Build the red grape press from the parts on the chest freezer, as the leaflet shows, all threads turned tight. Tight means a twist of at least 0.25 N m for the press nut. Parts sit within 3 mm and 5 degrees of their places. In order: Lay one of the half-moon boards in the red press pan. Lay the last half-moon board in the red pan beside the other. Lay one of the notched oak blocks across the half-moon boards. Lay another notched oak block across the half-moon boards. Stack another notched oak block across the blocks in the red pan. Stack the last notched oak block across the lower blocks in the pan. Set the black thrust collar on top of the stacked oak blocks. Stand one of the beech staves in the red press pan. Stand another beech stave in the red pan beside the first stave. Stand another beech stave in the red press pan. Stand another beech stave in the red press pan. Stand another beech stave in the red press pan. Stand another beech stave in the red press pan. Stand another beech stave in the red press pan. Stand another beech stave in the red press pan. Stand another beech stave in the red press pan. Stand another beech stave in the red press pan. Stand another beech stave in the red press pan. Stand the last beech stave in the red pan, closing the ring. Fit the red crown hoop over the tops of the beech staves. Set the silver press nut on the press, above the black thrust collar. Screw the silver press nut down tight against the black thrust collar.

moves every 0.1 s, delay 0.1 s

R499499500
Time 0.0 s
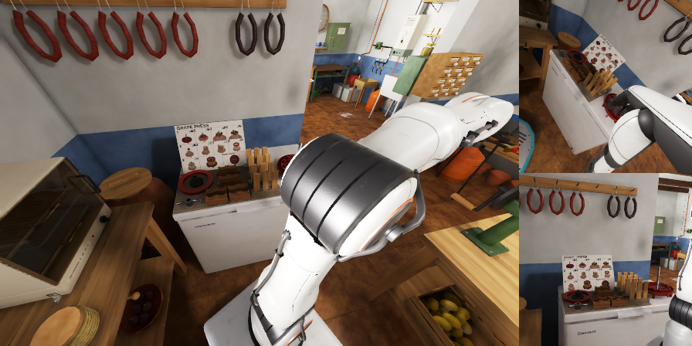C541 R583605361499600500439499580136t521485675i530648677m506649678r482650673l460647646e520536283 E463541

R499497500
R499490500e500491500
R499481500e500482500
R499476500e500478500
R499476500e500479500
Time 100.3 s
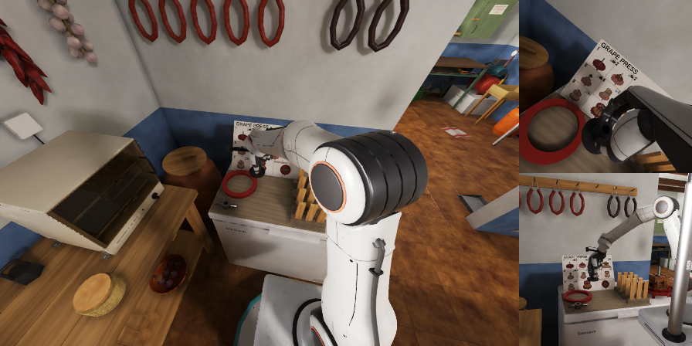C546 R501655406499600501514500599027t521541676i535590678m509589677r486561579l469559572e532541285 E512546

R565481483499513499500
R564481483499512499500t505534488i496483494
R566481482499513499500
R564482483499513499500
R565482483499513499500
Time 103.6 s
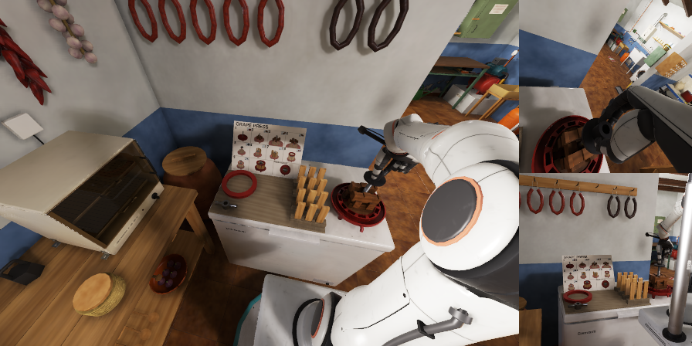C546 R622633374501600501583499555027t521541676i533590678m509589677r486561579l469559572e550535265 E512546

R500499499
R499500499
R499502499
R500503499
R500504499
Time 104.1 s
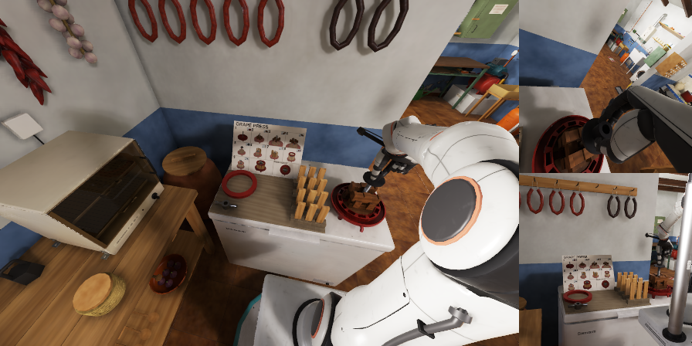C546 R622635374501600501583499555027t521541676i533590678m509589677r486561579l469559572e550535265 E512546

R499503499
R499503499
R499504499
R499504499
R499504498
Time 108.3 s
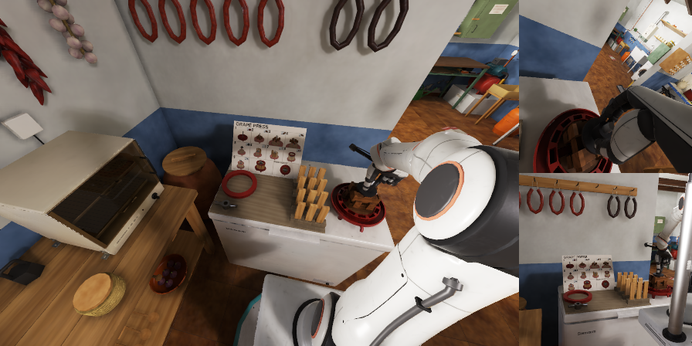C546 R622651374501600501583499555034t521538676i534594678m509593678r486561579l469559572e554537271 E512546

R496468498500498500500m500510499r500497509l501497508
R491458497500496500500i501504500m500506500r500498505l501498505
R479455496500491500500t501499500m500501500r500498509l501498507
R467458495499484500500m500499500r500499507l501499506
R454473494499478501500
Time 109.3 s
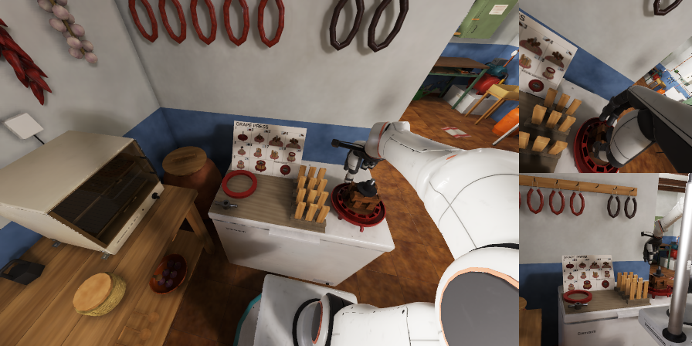C546 R587631371502600500540499592048t521532676i534601678m509602678r486558593l470556584e542534247 E512546

R468545497500485503500
R481545498500491502500
R492536499
R497525498
R500512499
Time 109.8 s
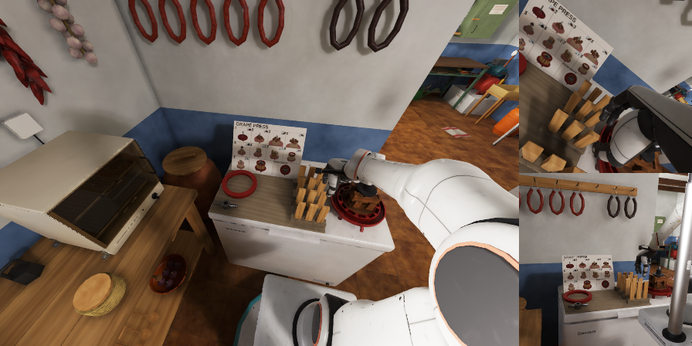C546 R574651370501600500521500598048t521532676i534601678m509602678r486557594l469556585e543534251 E512546

R500504499
R500500499
hold
R500501499500499501500t500502500i500497500m500498500
R499507500t500508500i500491500m500492500
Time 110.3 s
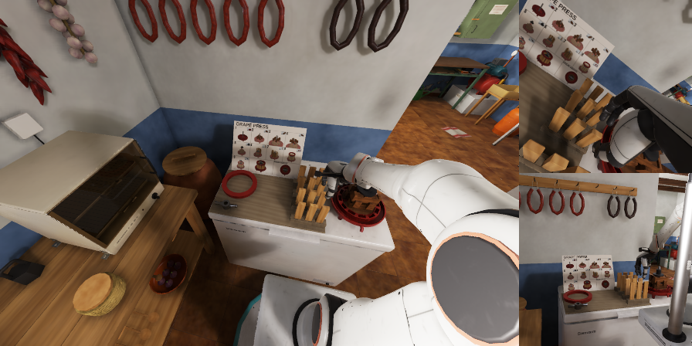C546 R574653370500600500521500598048t521532676i534601678m509602678r486557594l469556585e544534253 E512546

R498514501499500501500t500511500i500488500m500489500
R498519501t500511500i500488500m500488500
R500519500t500510500i500487500m500488500
R500514499t500510500i500494500m500489500
R500507499t500508500i499494500m500495500
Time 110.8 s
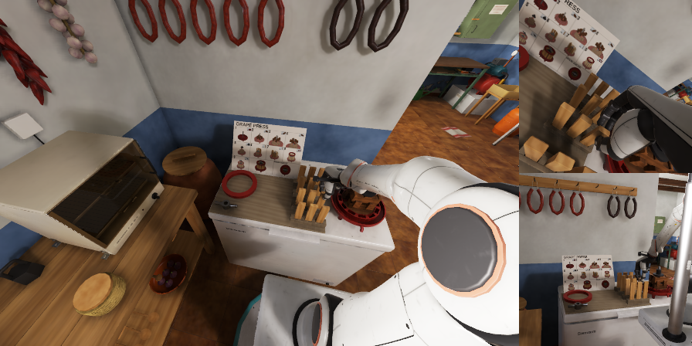C546 R574662370499600499520501598017t522546677i534584678m509585678r486557594l469556585e546534259 E512546

R500502499t500503500m500497500
Rt500504498i499495498m500498498r500500499l501500499
Rt501514494i498491496m500492496r500500496l501500496
Rt502522492i498489496m499490495
Rr500500496l501501496
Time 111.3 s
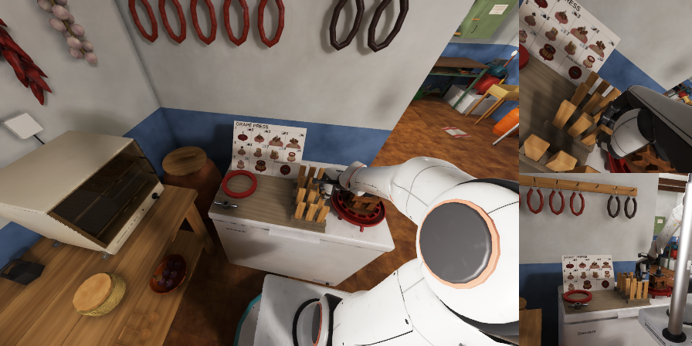C546 R574663370499600499521501598009t521550676i533580677m509581677r486557592l470556582e546534260 E512546

Rt503524491i498488496m499489495r500500496l501501496
Rr500500496
Rt503524492r500501496l500501497
Rt503523492r500501496l500501497
hold
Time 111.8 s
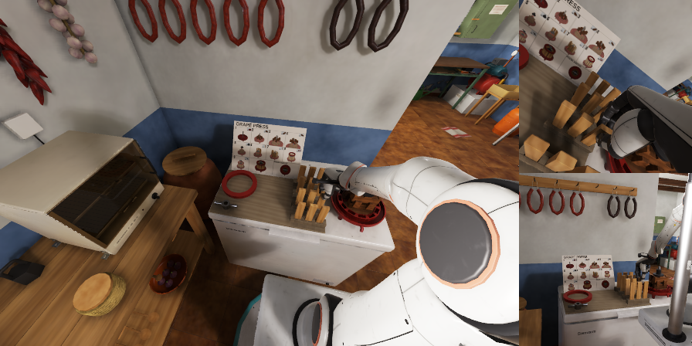C546 R574663370499600500521501598008t521551676i533580678m509581677r486557585l470557577e546534260 E512546

Rt502521493i498489496m499490496r499501496l500501497
Rt502520493l500501497
Ri498490496m499491496r499501497
Rt502519494r500502498l500501498
Rt502518494i498491497m500492497
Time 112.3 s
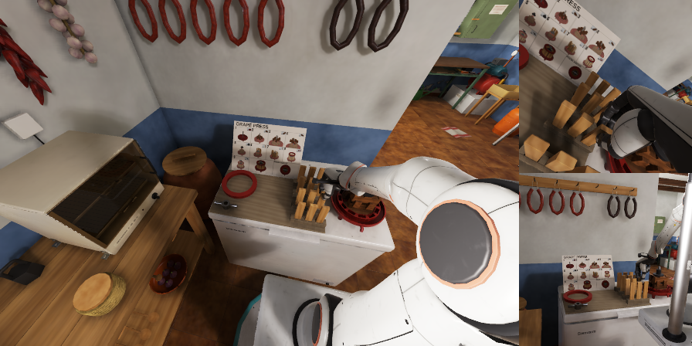C546 R574663370499600500521501598008t521551676i533580678m508581677r486558580l469559573e546534260 E512546

hold
R500498500r499502499
R500491499
R500480499
R501465498t502517495
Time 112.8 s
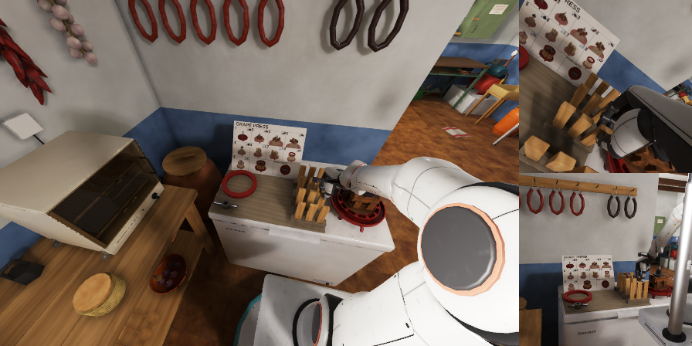C546 R573661370499600499520501598009t521550676i533580678m509581677r485561579l469560572e546534259 E512546

R503454497500501500500
R510446491500505500500
R517444484499510500500
R527448477499516500500t502516495i499492497m499493497
R537455473499522500500t502515495
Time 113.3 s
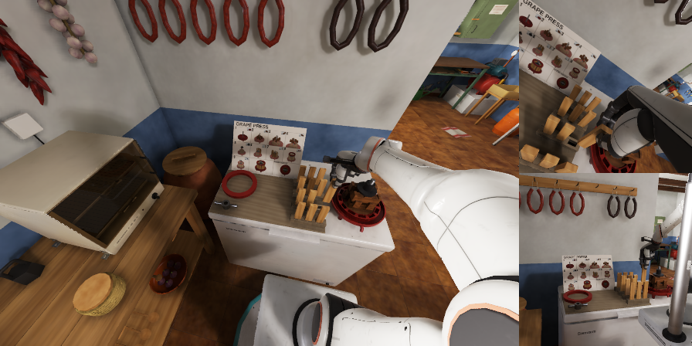C546 R579635365499600501531500595009t521550676i533580678m509581678r485561579l469560572e540535243 E512546

R544463473499527500500
R548470475499530500500m500493497
R551477481499531499500
R553482488499532499500
R553486497498532499500
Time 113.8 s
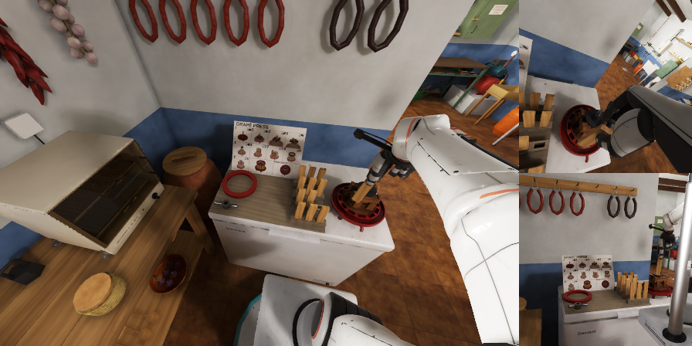C546 R603618353498600503574500567009t521550676i534580678m509581678r485561579l469560572e535536235 E512546

R554488504498533498500
R553493513498533498500
R552499521499533498500
R549510527499531498500
R544519529499527498500
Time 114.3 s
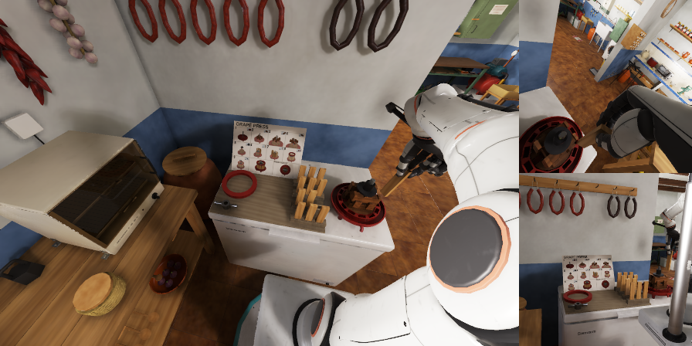C546 R631614359499600502599501511009t521550676i534580678m509581678r485561579l469560572e546534257 E512546

R535533527499522498500
R525547522499516498500
R514555514500509498500
R505553506500504498500
R500542500
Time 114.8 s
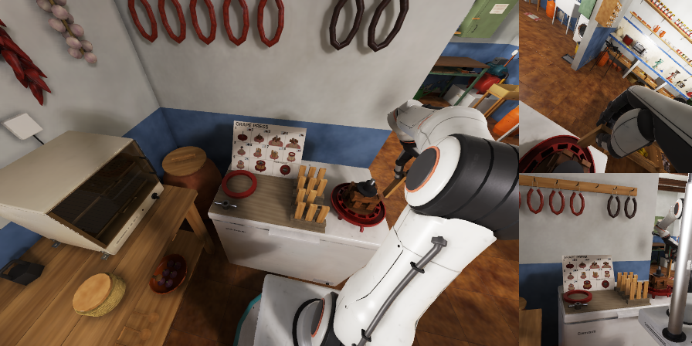C546 R645636370501600500598499480009t521550676i534580678m509581678r485561579l469560572e561542283 E512546

R499530499
R499515499
R499506499
hold
hold
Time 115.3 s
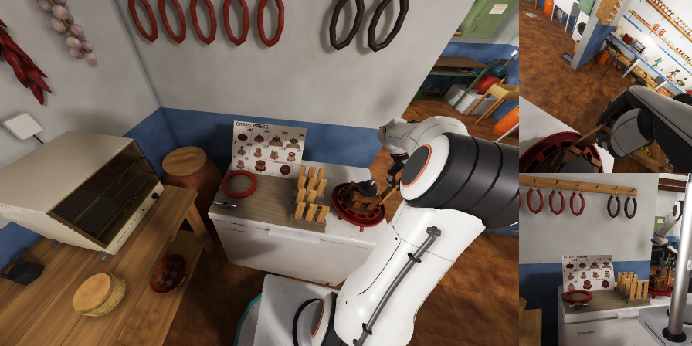C546 R645647370502600500598498480009t521550676i534580678m509581678r485561579l469560572e563544288 E512546

hold
R499500498
R497501497
R495502497
R496501498
R498501498
R499501498
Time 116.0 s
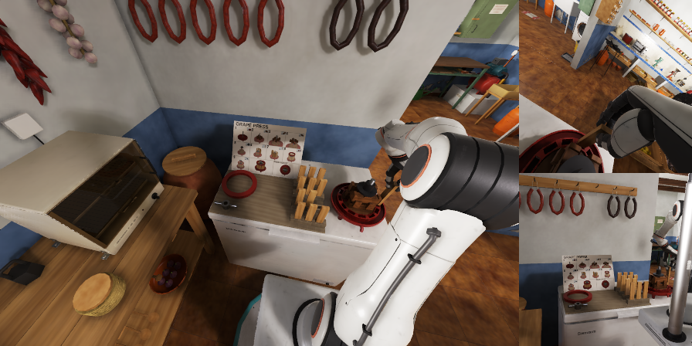C546 R644648369502600500598498480009t521550676i534580678m509581678r485561579l469560572e563544287 E512546

R500501499
R500501499
R500502499
R499503499
R499502499
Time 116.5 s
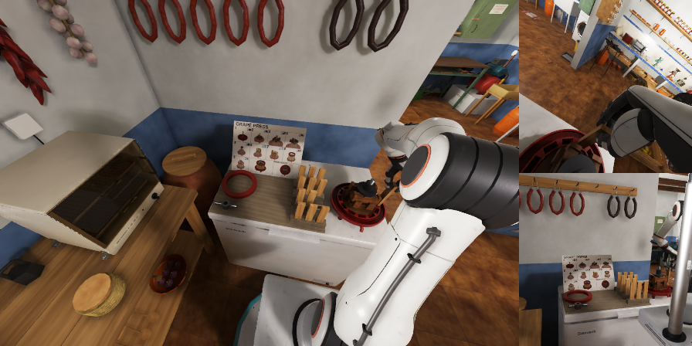C546 R644649369502600500598498480009t521550676i534580678m509581678r485561579l469560572e563544288 E512546

R499501499
R500501499
R500503499
R499504501499500500500
R499504502498501500500
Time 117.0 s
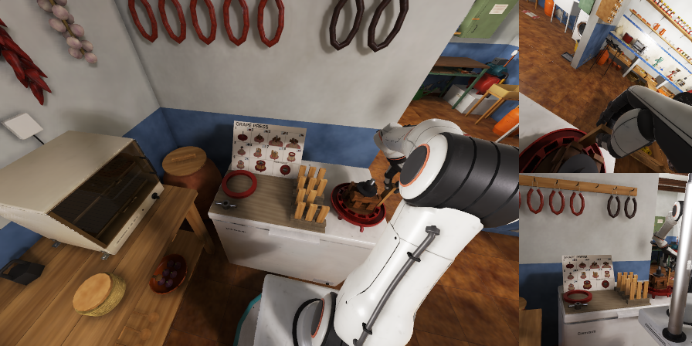C546 R644651369502600500598498480009t521550676i534580678m509581678r485561579l469560572e563544288 E512546

R499504501
R500505499
R500504499
R499504499
R499504499m499492496
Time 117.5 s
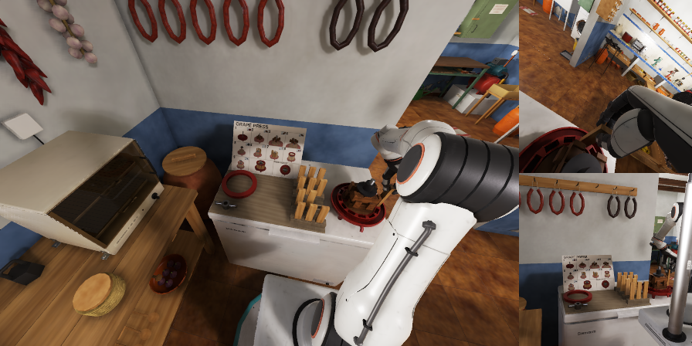C546 R644654370502600498598498479009t521550676i534580678m509581678r485561579l469560572e564546291 E512546

R499505499
R500505499
R500504499
Rt502517494
Rt502518494m500492496
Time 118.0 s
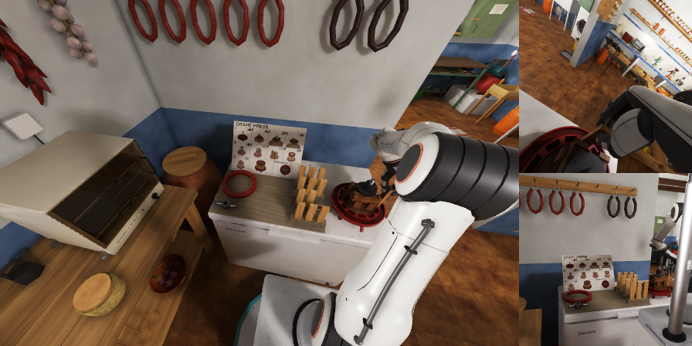C546 R644656370502600498598498479009t521550676i534580678m508580677r485561579l469560572e565546292 E512546

Rt502519494i498491497m500491496
R499502499
Rt501512497i499494498m499494498
Rt500502500i500499500m500499500
R499501499t500499500i500501500m500501500
Rt500499500i500502500m500502500
Rt500499499i500502499m500502499
Rt500498500i500503500m500503500
R500495499t500492500i500509500m500508500r500498503l501498503
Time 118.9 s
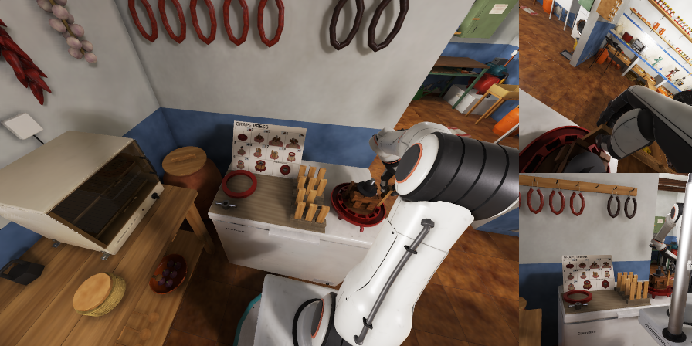C546 R644657370502600498598498479013t521548676i534582678m509583677r485561579l469560572e565546292 E512546

R500486499t500488501i500513501m500512501r500498505l500498505
R497473498500499500500t500491500i500511500m500510500r501496507l501497508
R491457498500496500500m500506500r500498508l501498507
R481451499500490500500r500499506l501500504
R464455500500480500500r500501505l500500502
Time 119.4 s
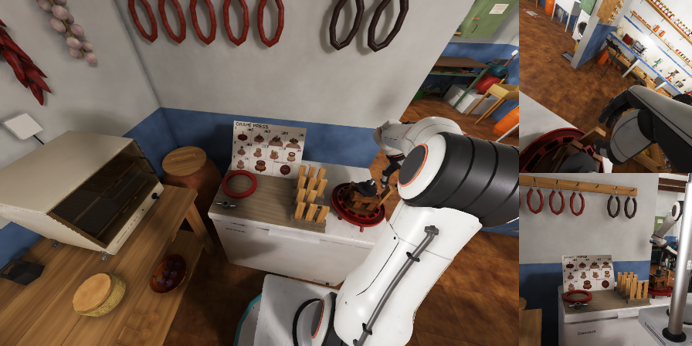C546 R642646370502600498598498482037t521537676i534596678m509595677r486557587l469556580e562543287 E512546

R449468500500472501500r500500503l500500502
R439483499500467501500r500500503l501499503
R436497499500465501500r500500502l501500502
R436506500500465501500l501500502
R435511501501465502500l500500501
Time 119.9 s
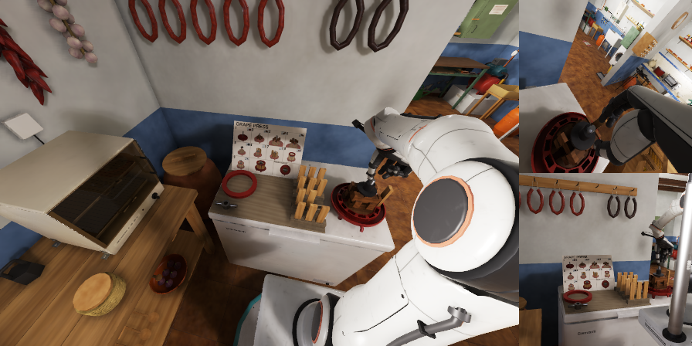C546 R616632370503600499594498533038t521537676i534596678m509596677r486557593l470556584e548535264 E512546

R436514501501465503500
R436516500500465503500
R437518500500465503500
R440522501500467503500
R447526502500471503500
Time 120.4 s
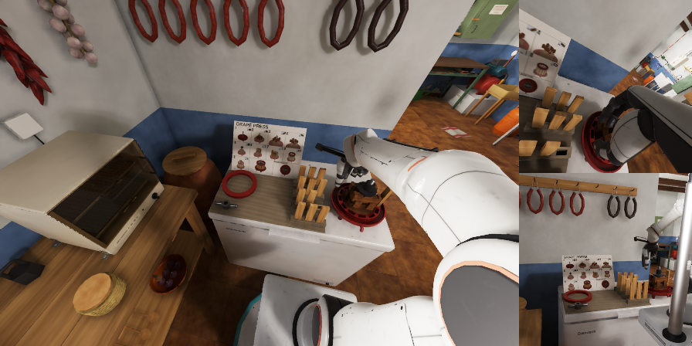C546 R581639371502600500553499585038t521537676i534596678m509596677r486557593l469556585e543534248 E512546

R457529501500477503500
R474528500501486503500
R489520500501494502500
R496511500
hold
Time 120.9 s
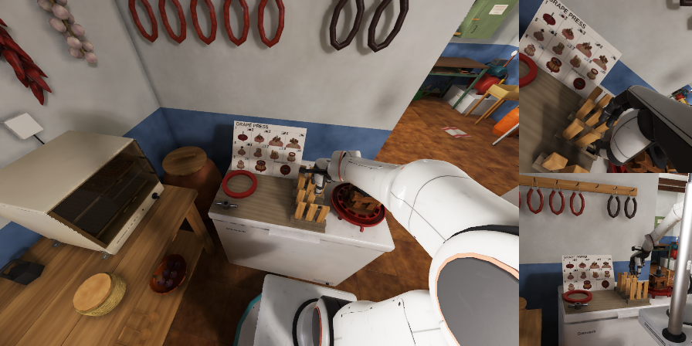C546 R562652372501600500520500598038t521537676i534596678m509596677r486557593l470556585e544534251 E512546

hold
hold
hold
hold
R501500500
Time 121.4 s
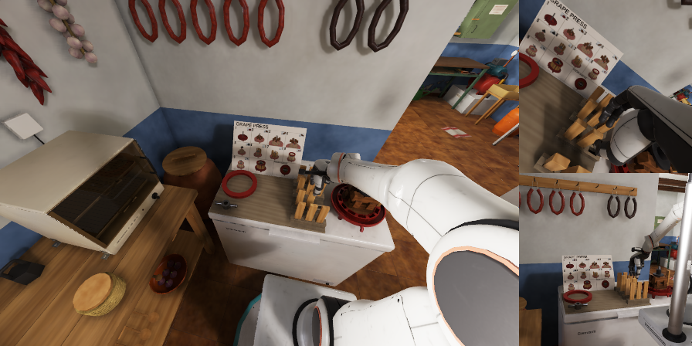C546 R562653372500600500520500598038t521537676i534596678m509596677r486557593l470556585e544534252 E512546

hold
hold
hold
R500507500499500501500t500503500i500496500m500496500
R500515501t500509500i500490500m500491500
R500519501t500511500i500488500m500489500
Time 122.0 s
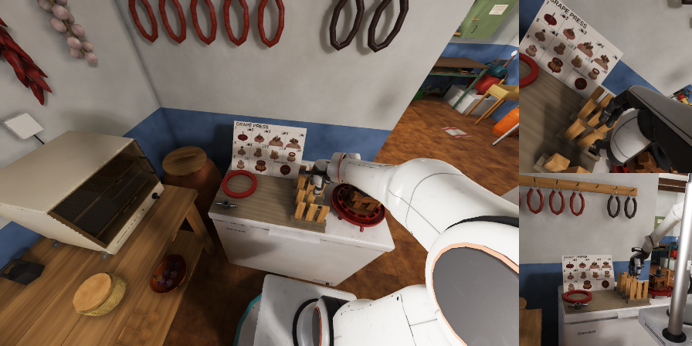C546 R562654372499600500520500598037t521537676i534596678m509595677r486557593l470556585e544534254 E512546

R500519499t500510500i500488500m500489500
R500514499t500509500i500495500m500496500
R500507499t500502500i500496500m500496500
Rt501502499i499497499m500498499
Rt502514495i498490497m499491497r500500497l501500497
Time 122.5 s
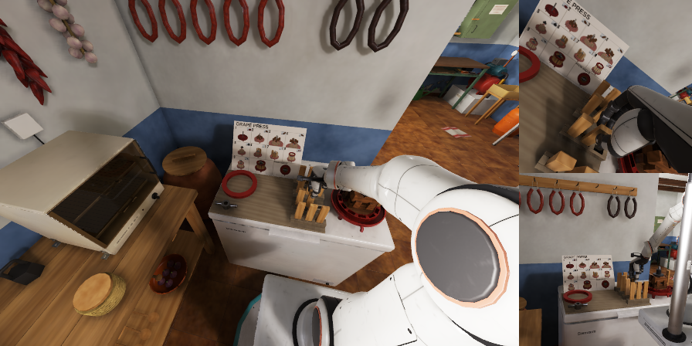C546 R561663372499600499520501598012t521550677i534582678m509583678r486557593l470556585e545534259 E512546

Rt503527490i497486495m499487494r500500496
R501500500t503527490i497486495r500500496l501501496
Rt503527490m499488495r500500496l501501496
Rt503525491r500500496
Rt503524491m499489495r500501496l501501497
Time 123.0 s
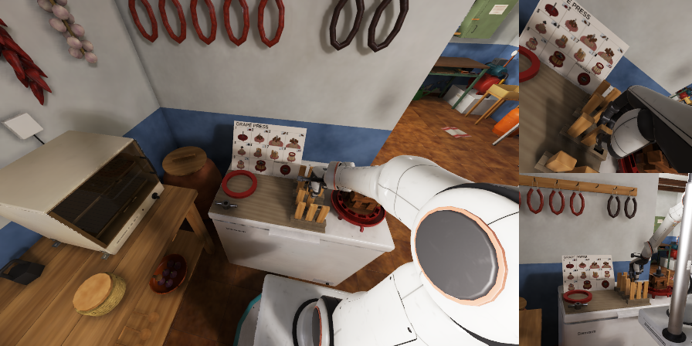C546 R562663372499600499520501598008t521551676i533580678m509580677r486557589l470557580e545534260 E512546

Rt503523492i498488496m500490495r500501496l500501497
Rt503521493i498489496m500491496r500501496l500501497
Rt502520493r499501496l500501497
Ri498490496r499501497l500501497
Rt502519494m500492496r499501497
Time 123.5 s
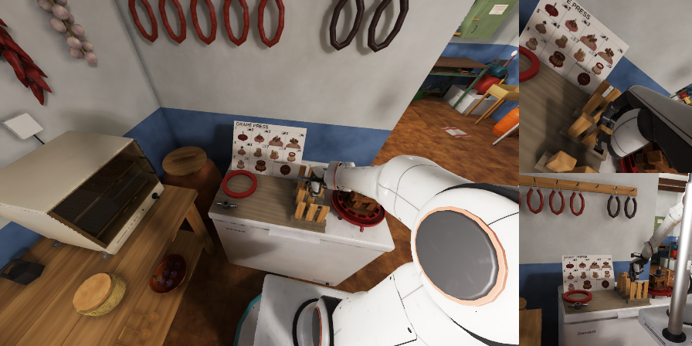C546 R562663372499600499520501598008t521550676i533580678m509580677r486558583l470558575e545534260 E512546

R500498499t502518494r500502498l500501498
R500490499
R500479499
R502463499i499491497r499502499
R504451499
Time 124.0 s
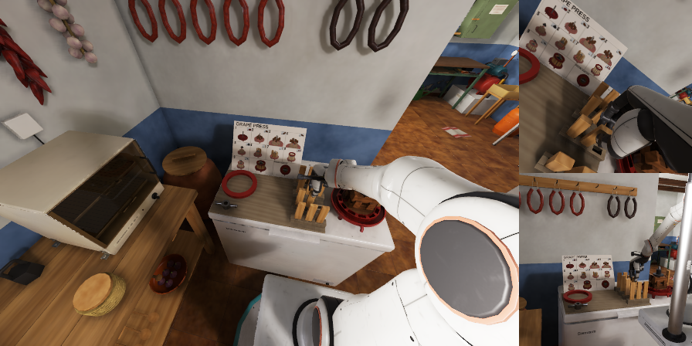C546 R561659372499600500520501598009t521550676i533580678m509580677r486560580l469560572e544534256 E512546

R511443500499503500500
R520440502499507500500
R532442504500511501500
R540450504500514500500
R548456506500517500500
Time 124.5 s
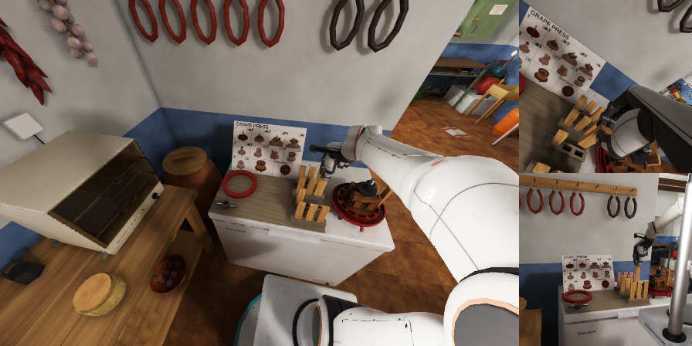C546 R570630373499600500529500596009t521550676i534580678m509581677r485561579l469560572e542534244 E512546

R553462506499519500500
R557469507499520499500
R560472507500522498500
R561475507500522498500
R562476508500522498500
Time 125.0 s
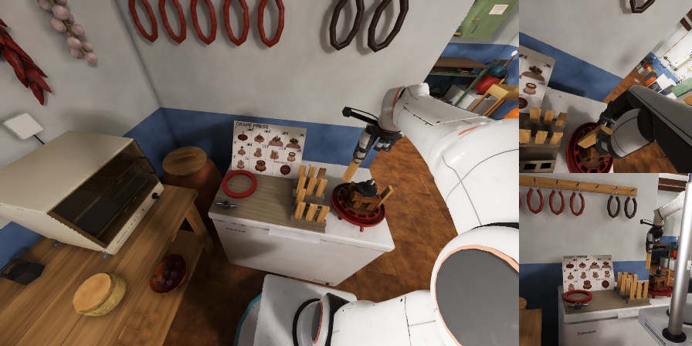C546 R598611377498600501561501579009t521550676i534580678m509581677r485561579l469560572e543534252 E512546

R563480508500522498500
R562485508500523498500
R561497507500522498500
R556511507500520498500
R544530506500516498500
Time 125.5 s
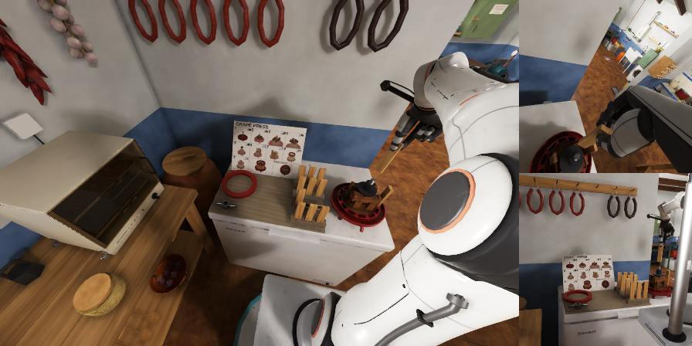C546 R631602381499600502588500548009t521550676i534580678m509581677r485561579l469560572e553536270 E512546

R530547504500511497500
R515559502500506498500
R505562500
R500561500
R499555500
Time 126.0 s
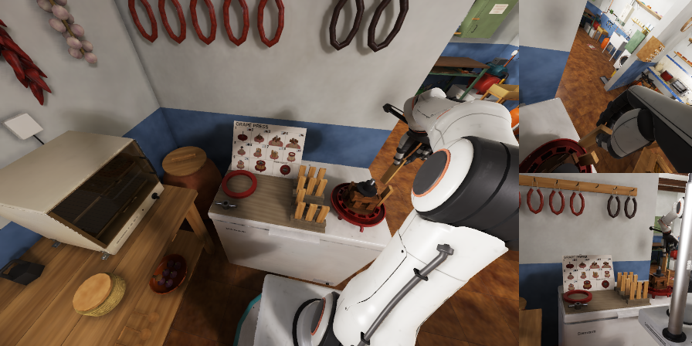C546 R645627383500600501595500532009t521550676i534580678m509581677r485561579l469560572e561541281 E512546

R498541499
R498527499
R498514499
hold
hold
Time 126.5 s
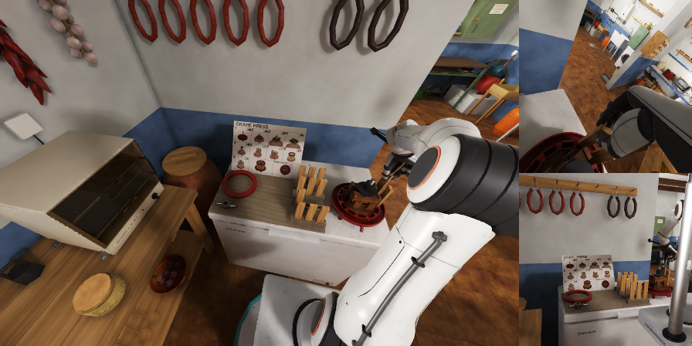C546 R645647383501600501595499532009t521550676i534580678m509581677r485561579l469560572e564543285 E512546

hold
R500499499
hold
R500498498
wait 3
R499500498
R498501497
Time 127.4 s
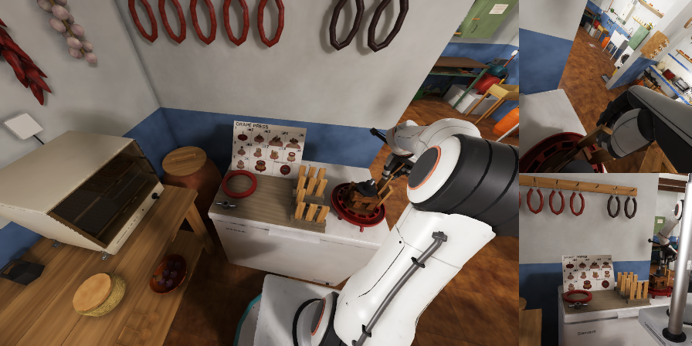C546 R645647383501600501595499532009t521550676i534580678m509581677r485561579l469560572e564543285 E512546

R497502496
R497502496
R498501497
R499501498
hold
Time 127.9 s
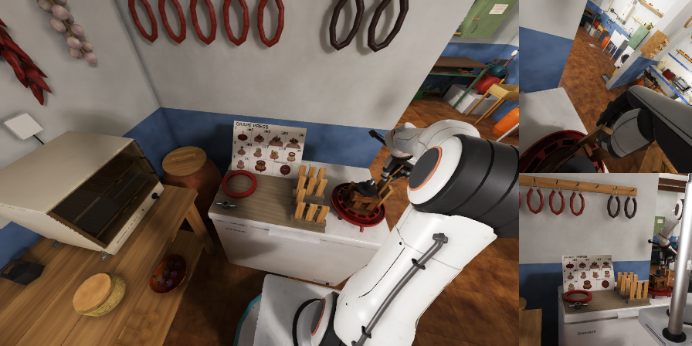C546 R644648382501600501595499532009t521550676i534580678m509581677r485561579l469560572e563543285 E512546

R499501499
R500502499
R500503499
R500502499
R499501499
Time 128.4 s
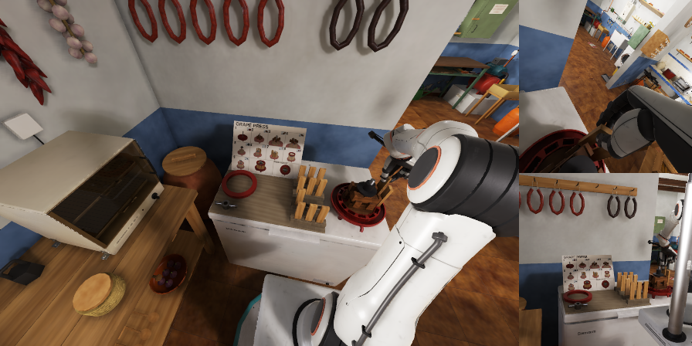C546 R644650382501600501595499532009t521550676i534580678m509581677r485561579l469560572e564543285 E512546

R499501499
R499502499
R499503498500499499500
R499504498501498499500
R499504499
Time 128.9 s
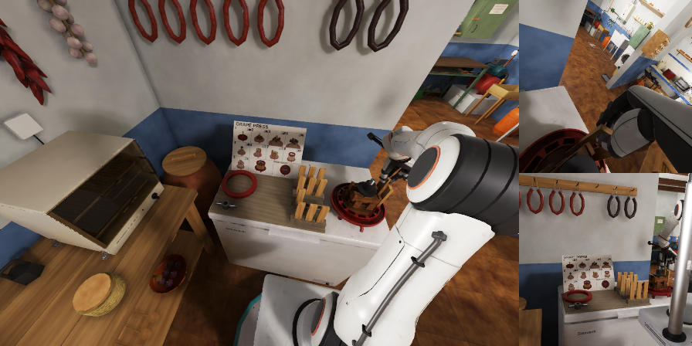C546 R644651381501600501595499533009t521550676i534580678m509581677r485561579l469560572e564543285 E512546

R499505499
R499505499
R499505499
R500504499
R500505499
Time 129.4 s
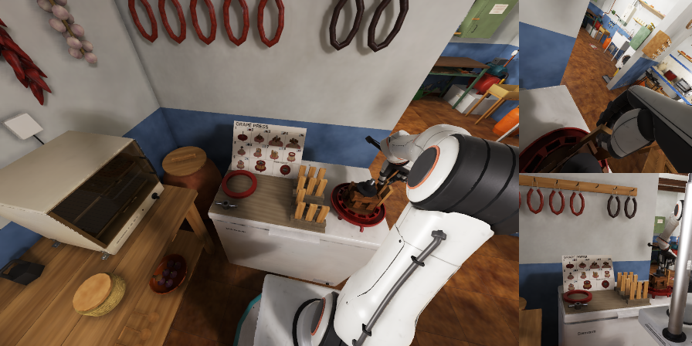C546 R643654381502600502594498533009t521550676i534580678m509581677r485561579l469560572e564543286 E512546

R499505499500499500500
R499504499
R499503498
hold
R500499499
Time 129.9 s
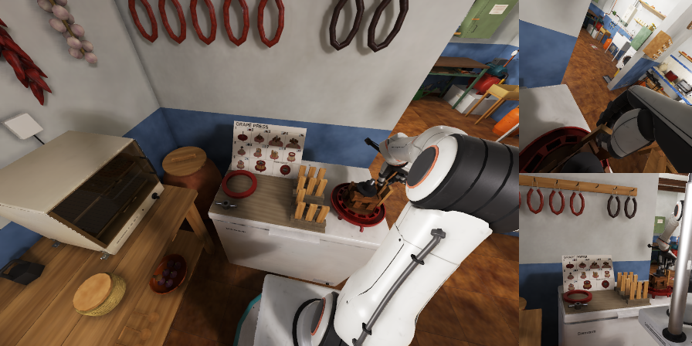C546 R644656382502600502594498534008t521551676i534580678m509580677r485561579l469560572e565544287 E512546

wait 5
Rt501513496i499493497m499494497
R499498499t500504499i500498499m500498499
Rt500499500i500501500m500501500
Rt500499500i500501500m500501500
R500499499t500498500i500502500m500502500
R500498499t500498500i500502500m500502500
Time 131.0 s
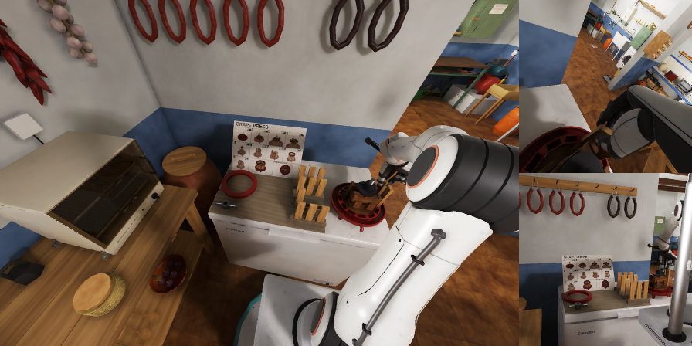C546 R643656381501600502594498534012t521548676i534582678m509582677r485561579l469560572e565544286 E512546

R499491499t500494500i499508500m500507500r500499502l500499502
R497481500500499499500t500488500i499513500m500513500r500498506l501498505
R489470503500495499500t500491500r501495507l502495506
R478465507500490500500i500507500r500498508l501499505
R464470513499484501500l500500505
